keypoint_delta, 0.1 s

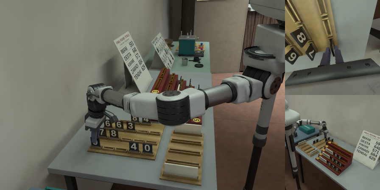R -228 603 862, -17 99 4, -24 -1 -97, 15. Base. Camera 664, -2 43 90, 100 4 0

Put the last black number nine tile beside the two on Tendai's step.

R500503500 B500500500
